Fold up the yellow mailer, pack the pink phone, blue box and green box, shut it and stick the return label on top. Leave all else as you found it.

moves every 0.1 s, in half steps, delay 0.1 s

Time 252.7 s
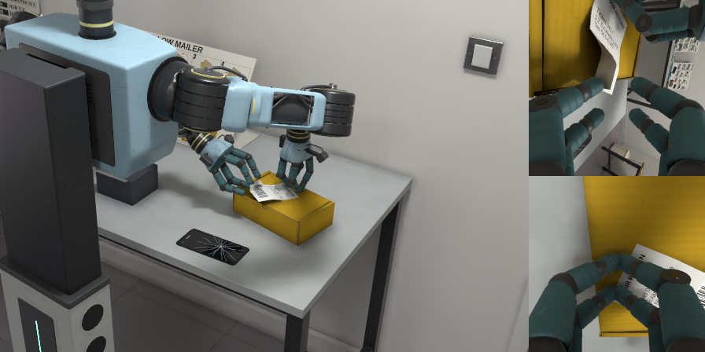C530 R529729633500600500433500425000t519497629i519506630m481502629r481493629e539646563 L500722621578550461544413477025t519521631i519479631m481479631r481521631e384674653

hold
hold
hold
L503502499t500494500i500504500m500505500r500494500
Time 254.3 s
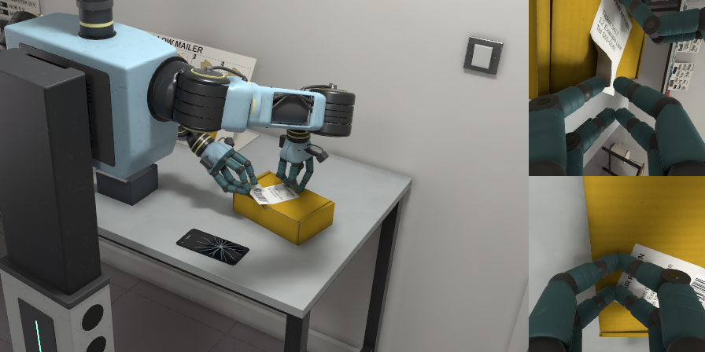C530 R529729633500600500433500425000t519497629i519506630m481502629r481493629e539646563 L500724622578550461544413477006t519503631i519481631m481492631r481506632e385675652

Lt500495498i500508497m500508496r500491496
Lt500495498i500509497m500509496r500491496
Lt500495498i500510497m500510495r500489495
R502506496t500523484i500464471m500467472r500534473 Lt500495498i500511497m500511495
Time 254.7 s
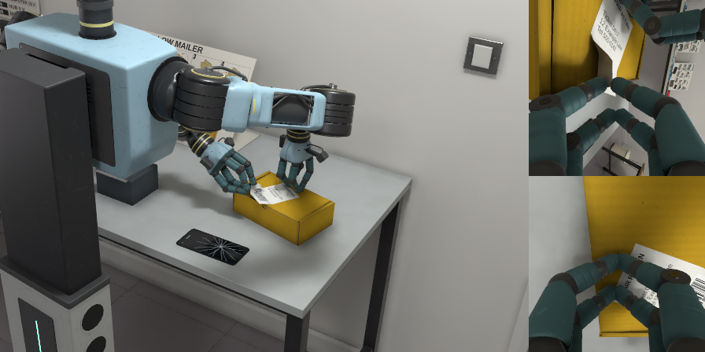C530 R529729633500600500433500425000t519497629i519506630m481502629r481493629e539646563 L500724622577550461544413477001t519501630i519483630m481493631r481505631e385675652

R502496496t500502496i500486490m500490491r500513491
R502484496t500477502i500518501m500521502r500482502 Lt500495497i500511496r500488494
R502472496t500470502i500530502m500533502r500471502 Lt500494497m500512494
R498454490t500472503e511472492 Lr500487494
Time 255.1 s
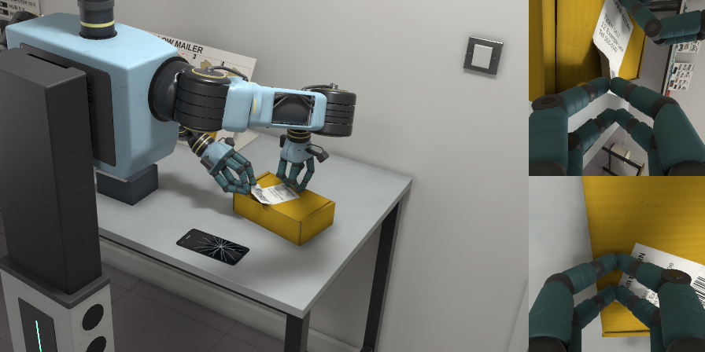C530 R530728633500600500433500426006t519487630i519509629m481509629r481489629e540645562 L500724622577550461545413477000t519500629i519486630m481493631r481504631e385675652

R496442482t500484500 Lm500513494
R495442466
R495454445
R495468427t500499500
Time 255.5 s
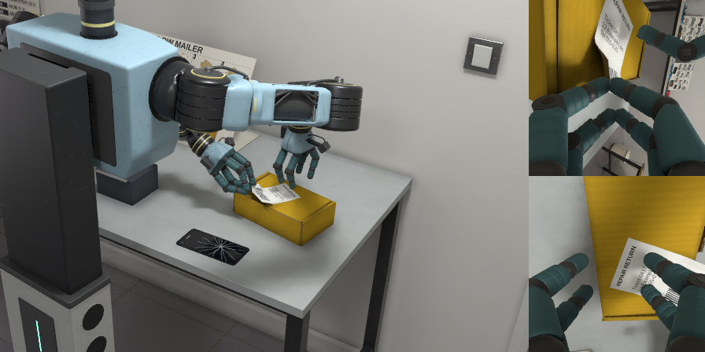C530 R530720630500600501433501426054t519465631i519535631m481535631r481465631e543640557 L500724622577550461544413477000t519499629i519486630m481493631r481504631e385675652

R495478416
R494484420
R496488430
R495492450
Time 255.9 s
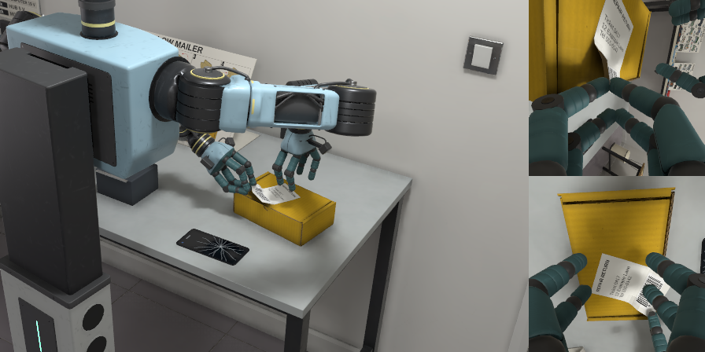C530 R529716617500600501433501426055t519464631i519535631m481536631r481465631e547637545 L500724622577550461545413477000t519499629i519486630m481493631r481504631e385675652

R495496470
hold
hold
hold
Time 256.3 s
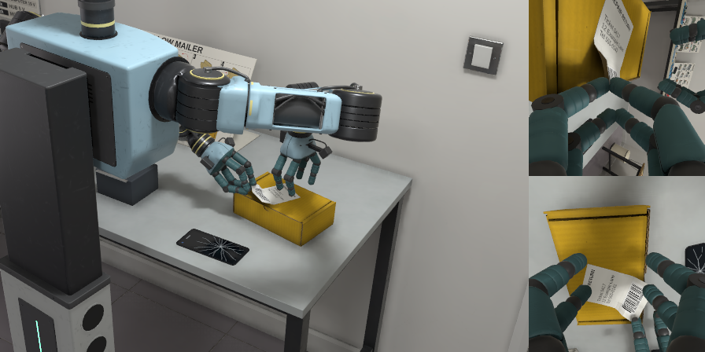C530 R529715612500600501433500426055t519464631i519535631m481536631r481465631e547637542 L500724622577550461545413477000t519499629i519486630m481493631r481504631e385675652

hold
R513522505500496500500
R527546509500494500500
R534558513500494500500
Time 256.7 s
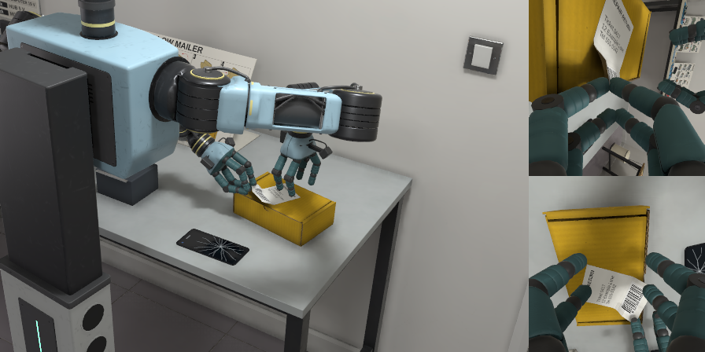C530 R530717613500600500434500425055t519464631i519535631m481536631r481465631e547638543 L500724622577550461544413477000t519499629i519486630m481493631r481504631e385675652

R530554511501494498500
R519542508
R506534501
R500526500
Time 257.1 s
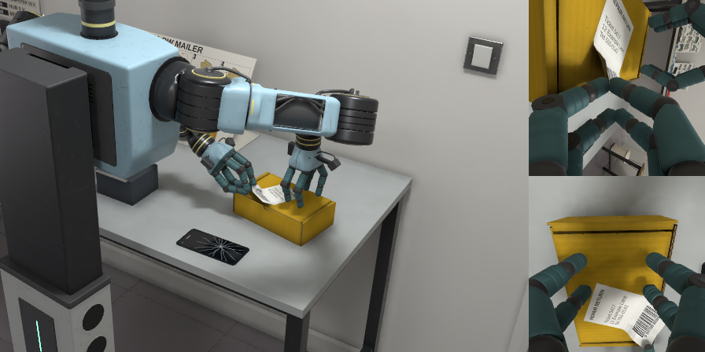C530 R534726615500600500436500423055t519464631i519535631m481536631r481465631e546642545 L500724622577550461545413477000t519499629i519486630m481493631r481504631e385675652

R498524499
R498518499
R498512499
hold
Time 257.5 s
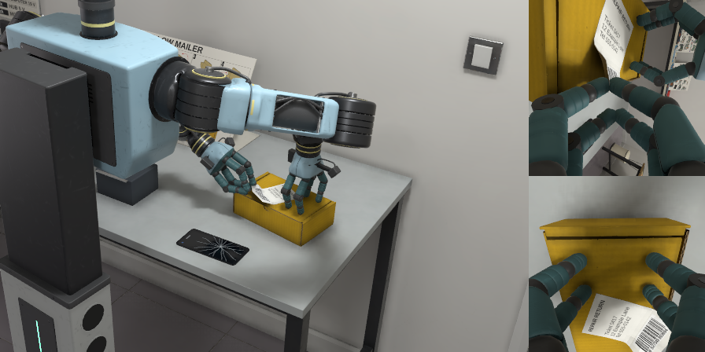C530 R535729615501600501436501423055t519464631i519535631m481536631r481465631e546643546 L500724622577550461544413477000t519499629i519486629m481493631r481504631e385675652

R498506499499500502500r500499500
hold
Rr500498501
hold
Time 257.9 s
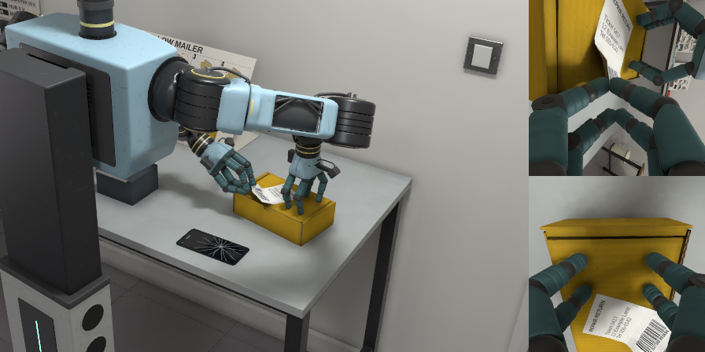C530 R535729615501600501436502423055t519465631i519535631m481536631r481465631e546643545 L500724622577550461544413477000t519499629i519486629m481493631r481504631e385675652

Rt500499501
Rr500497501 L502498501497498501500t499491495i501515494m500519490r500481489
L506494505493496501500t499488493i501520490m500524486r500476485
Rt500498501 L513488509487494500500i501521490
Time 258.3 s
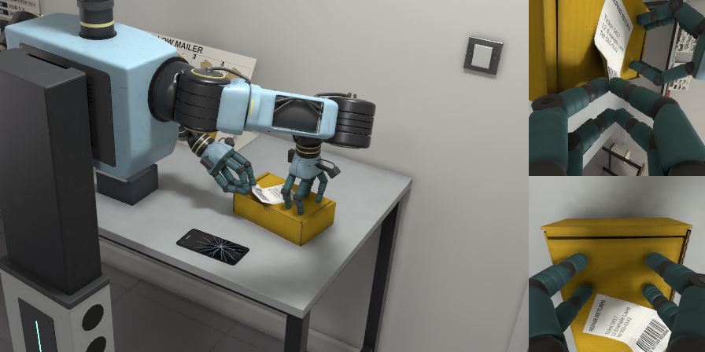C530 R535729615501600501436502423055t519464631i519535631m481536631r481465631e546643545 L500724622578550461545413478000t519499629i519487629m481493630r481504631e385675652

Rr500497500 L519480510482492500500t500488493
Rr500497500 L525474509479490500500
Rr500497500 L529468506478488502500
Rt499499500 L529464504478488502500i500519491
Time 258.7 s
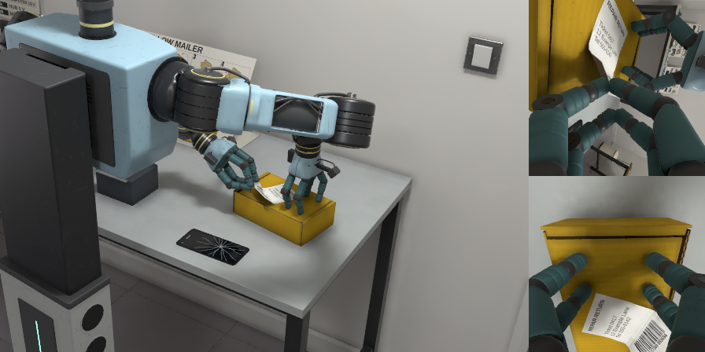C530 R535729615501600501436502423055t519464631i519535631m481536631r481463631e546643546 L503720623579546460546412489000t519499629i519488629m481494630r481504631e387675652

Rr500501500 L525462504478488502500
L519468503482490500500
L511480501
hold
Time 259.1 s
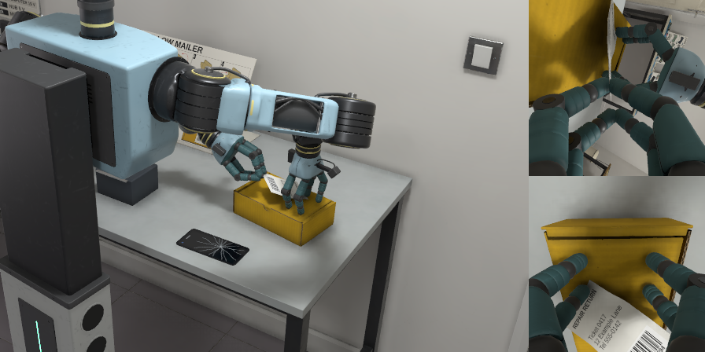C530 R535729615501600501436502423055t518465631i519535631m481536631r481463631e546643545 L508715624581542460547412502000t519499629i519488629m481494630r481504631e389675652

Rt500498500r500502500
hold
hold
Rt500497500
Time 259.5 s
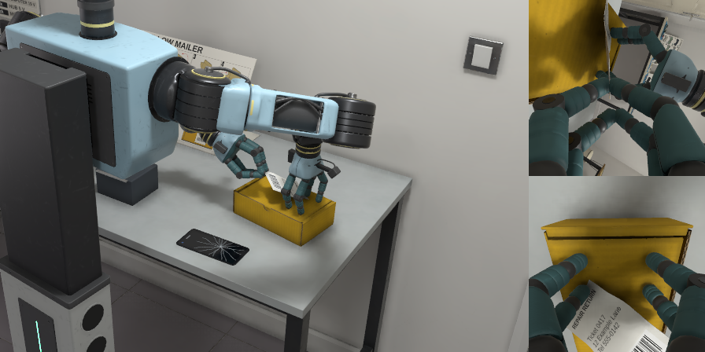C530 R535729615501600501436502423055t519465631i519535631m481536631r481463631e546643545 L508714624582542460547412503000t519499629i519488629m481494630r481504631e389675652

Rr500503500
L500500500
hold
Rt500497501r500504500
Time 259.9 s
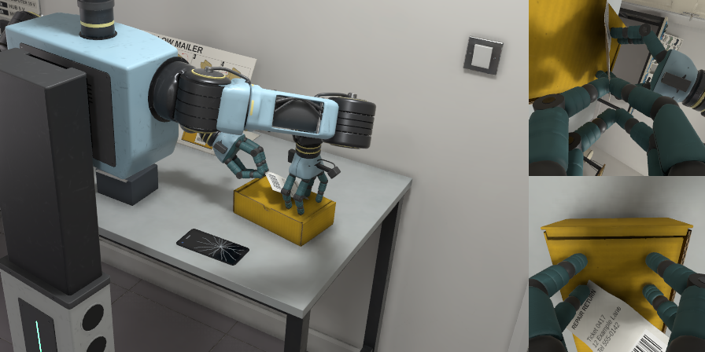C530 R535729615501600502436502423055t519464631i519535631m481536631r481463631e546643545 L508714624582542460547412503000t519499629i519488629m481494630r481504631e389675652

hold
hold
R496494498
R499482497 L500500500499498502500
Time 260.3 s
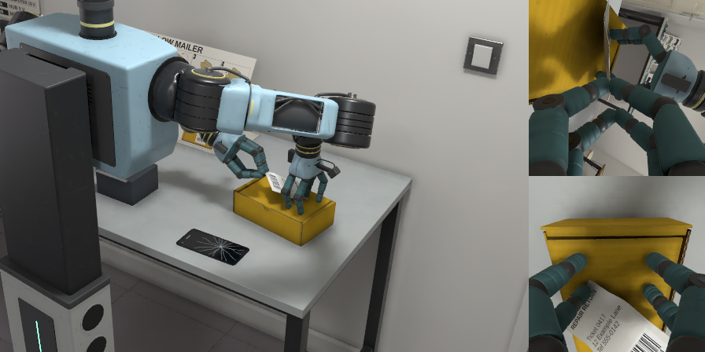C530 R535729615501600501436502423055t519464631i519535631m481536631r481465631e546643545 L508714624582542460547412503000t519498629i519488629m481494630r481504631e389675652

R509468496r500500501 L501492498497494501500
R517456493t500501500r500499500 L502482496495486502500
R527448492t500502499r500498500 L506474489488472501500e491506495
R531444493 L511472483481458501500e483548455
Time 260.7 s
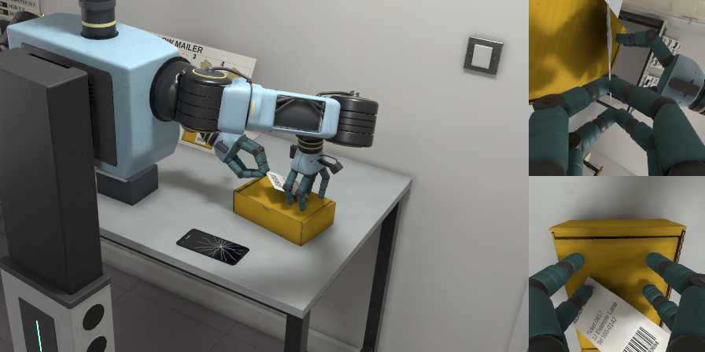C530 R537724614500600501436501423057t519462632i519535631m481536631r481465631e547640543 L509713624583542463547412507000t519498629i519488629m481494630r481504631e388674653

R532444499 L515476481477446501500e478590405
R529450501 L516482486475440500500
R519466503 L512492495477442501500
L507500499481452501500
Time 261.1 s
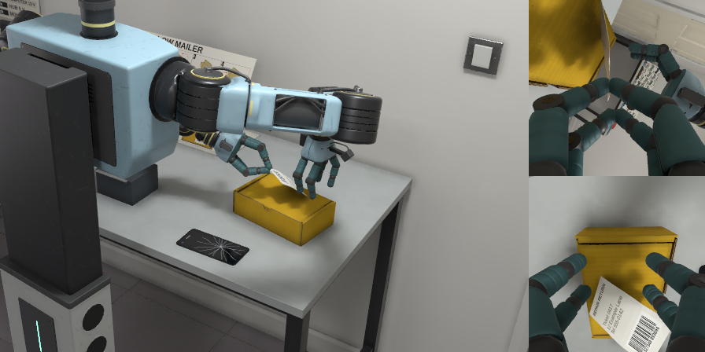C530 R542716614500600501436500423056t519464631i519535631m481536631r481464631e547637541 L512709622590539483543415531000t519498629i519488629m481494630r481504631e386688636

L502502501488468501500
L499502502
hold
hold
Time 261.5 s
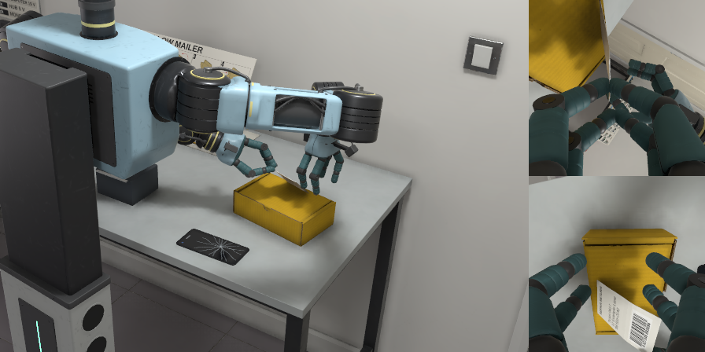C530 R543715614500600500436500423056t519464631i519535631m481536631r481464631e547637541 L513709622592539496537418544000t519498629i519488629m481494630r481504631e386694625

hold
hold
hold
R496500503t500506500i500494499m500494500r500506500 L501504498500498500500
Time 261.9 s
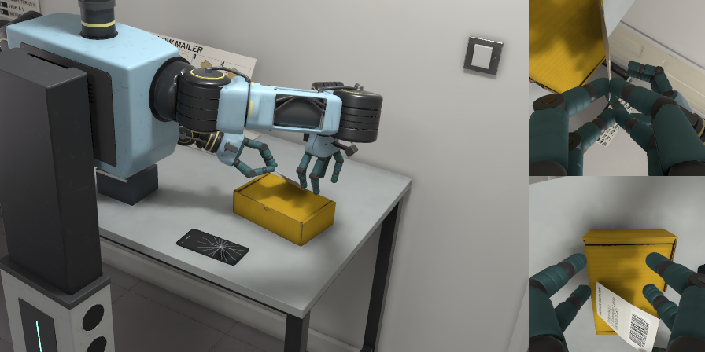C530 R543715615500600500436500423056t519464631i519535631m481536631r481464631e547637541 L513709622592539496536418544000t519498629i519488629m481494630r481504631e385694625

R492504507t500512500i500488499m500488500r500512500 L501512498500496500500
R490506511t500512500i500488500m500488500r500512500 L499520497
R490508511i500493500m500492500r500508500 L494524495
R487506511t500508498i500487497m500487497r500513497 L489530490e494510472
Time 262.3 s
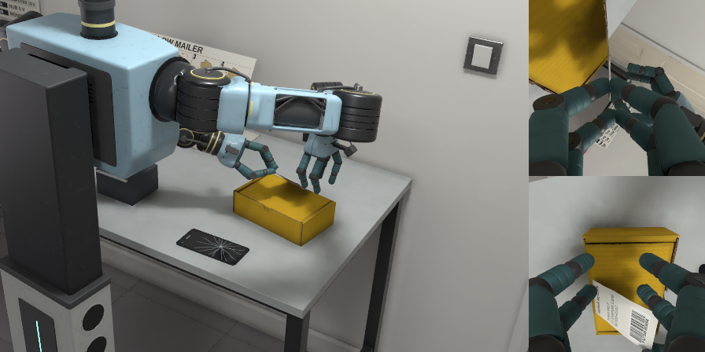C530 R542715616500600500436500423035t519474631i519526631m481526631r481474631e547638543 L513712622592539498536418544000t519498629i519488629m481494630r481504631e386694623

R487506511t500504500i500496500m500496500r500504500 L487534486e491512461
R487506511t500510497i500484495m500484495r500516495 L487538486e492512455
R490508511t500500501i500502501m500502501r500498501 L487536486e493510458
R490508511t500507498i500488496m500488496r500512496 L489534490e495508466
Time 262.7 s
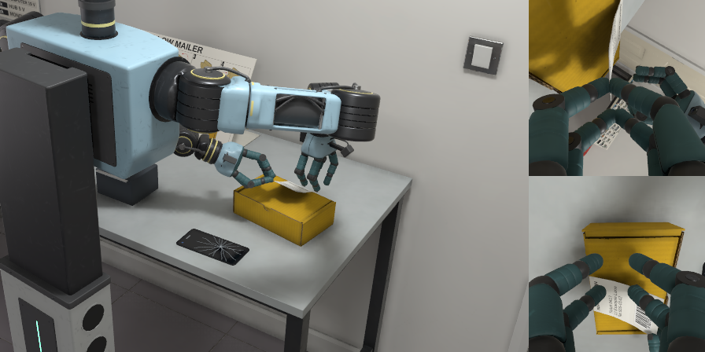C530 R541717618500600500436500423017t519482629i519515629m481515629r481484629e546638545 L512717620592539498536418544000t519498629i519488629m481494630r481504631e384696616

R490508511t500496502i500507502m500507502r500493502 L491528491e496506473
R491506509m500506502 L493518496
R491504509i500508503 L495510497
hold
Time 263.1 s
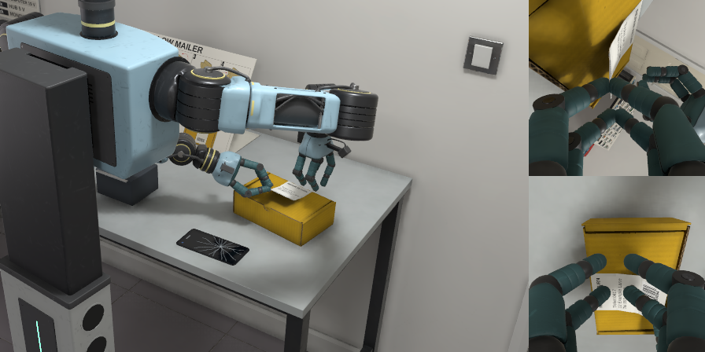C530 R539718619500600500436500423022t519480631i519518630m481518630r481482630e546639547 L511722619592539498536418544000t519498629i519487629m481494630r481504631e383697613

R495500502
hold
hold
hold
hold
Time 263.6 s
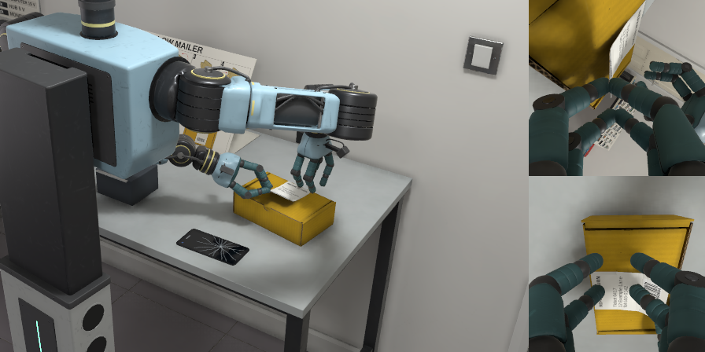C530 R539719620500600500436500423025t519479631i519521631m481521631r481479631e546639547 L511722619592539498536418544000t519498629i519487629m481494630r481504631e383697613

L496498500
hold
hold
R477502517 L495498497
R457508534e488502544 L493498496e499502488
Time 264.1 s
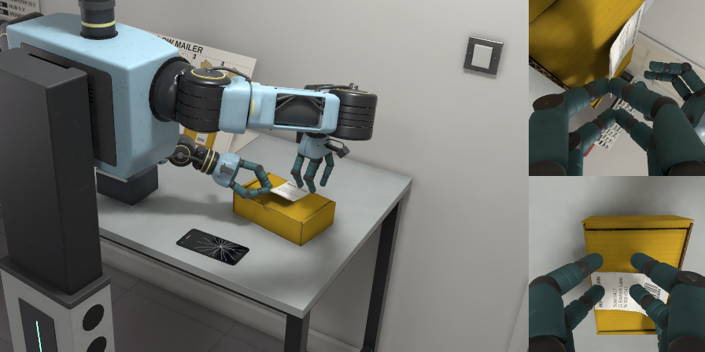C530 R539719620500600500436500423025t519479631i519521631m481521631r481479631e546639548 L510722619592539498536418544000t519498629i519487629m481494630r481504631e383697613

R441514548 L491498495e499504481
R438518549 L493498496i499520490
R451526538 L493498496
R467532524
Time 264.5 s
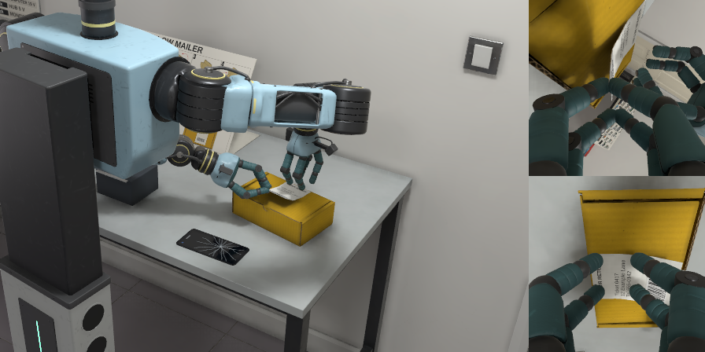C530 R530721627500600500436500423025t519479631i519521631m481521631r481479631e543641557 L510722618592539498536418544000t519498629i519487629m481494630r481504631e383698610

R484534510 L497498496
R494532503
R498528499
R498522499
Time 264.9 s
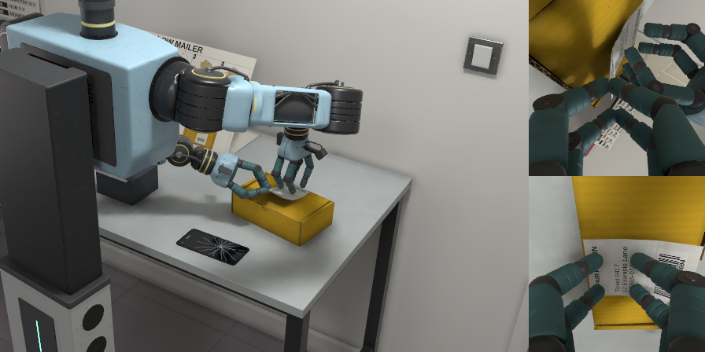C530 R528727630500600500436500423025t519479631i519521631m481521631r481479631e541644560 L510722618592539498536418544000t519498629i519487629m481494630r481504631e383698610

R496518498
R496516498
R498514499
hold
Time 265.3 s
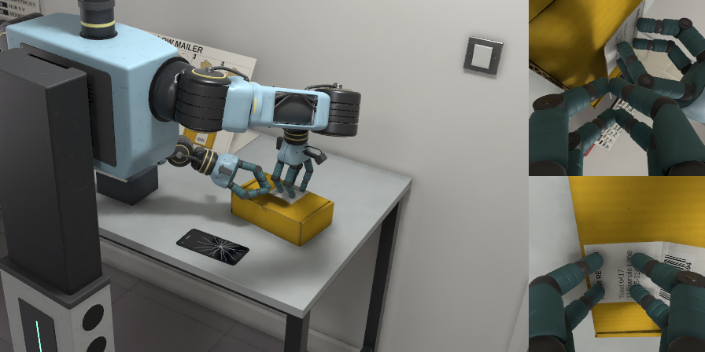C530 R528729630500600501436500423025t519480631i519521631m481521631r481479630e541644560 L510722618592539498536418544000t519498629i519487630m481494630r481504631e383698610

hold
Rr500499501
Rt500498501
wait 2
Lt500494497i500511495m500513494r500487493
Rm500499500 Lt500501500i500501500m500499500r500499500
Rt500497501m500499501r500498502 Lt500502500i500498500m500498500r500502500
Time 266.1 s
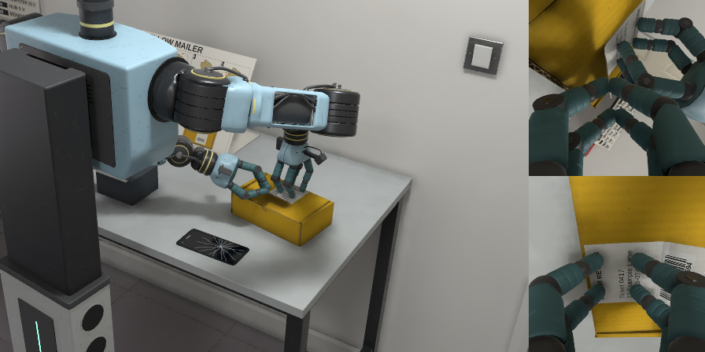C530 R528729630500600501436501423025t519480631i519521631m481521631r481480631e541645560 L510722618592539498536418544000t519499629i519487630m481493631r481504631e383698610

Lt500504500i500496500m500496500r500504500
Lt500513500i500491500m500494499r500509499
Lt500513501i500490500m500495500r500509500
Rm500499500 Li500490500m500496500
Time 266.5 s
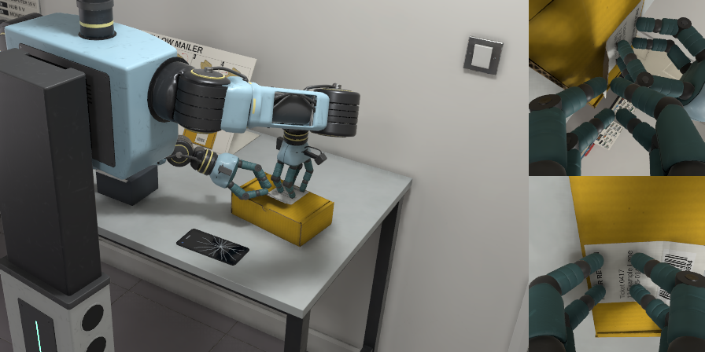C530 R528729630500600501436501423025t519480631i519521631m481521632r481480631e541645560 L510722618592539498536418544010t519507629i519480630m481488631r481510631e383698610

Lt500505501i500492500
Rt500496502r500497502 Lt500503501
hold
Rr500496502 L497500501i500499501m500499500
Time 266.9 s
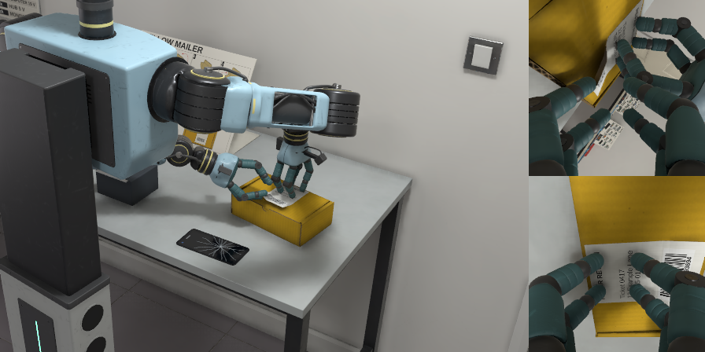C530 R528729630500600502436502423024t519480631i519521631m481521632r481480631e541645560 L509722618592539498536418544027t519514630i519471631m481486631r481515631e383698610

Rt500495501m500500499r500496501 L496500500i500500501
L493500501i500501501
Rt500494501r500495501 L490500502i500502500
L486500502i500503500
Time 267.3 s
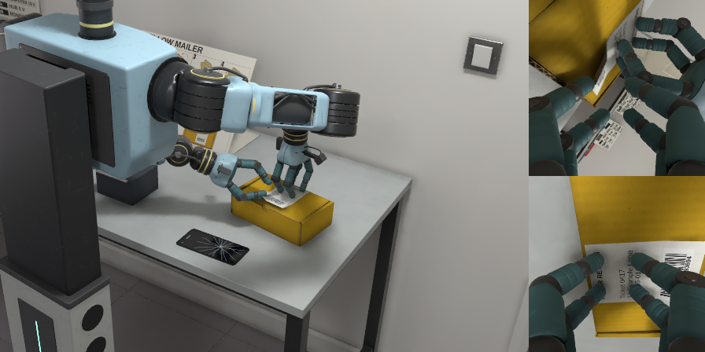C530 R528729630501600502436502423024t519480631i519521631m481521631r481480631e541645560 L509722618592539498535418544028t519515631i519471632m481485631r481515631e382698610

L484500501i500503499
Rr500495502 L484500501i500505499
Rt499494502 Li500507499
Rr500495502 L497500501i500509500
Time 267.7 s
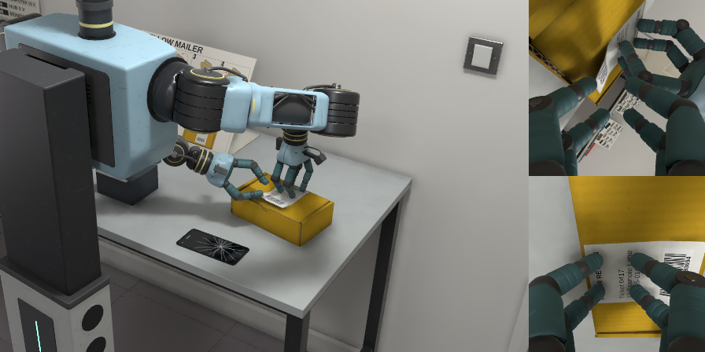C530 R528729630501600502436502423025t519479631i519521631m481521631r481479631e541645560 L506722618592539498536418544024t519515631i519475631m481485631r481515631e380698610

Li500509500
hold
hold
hold
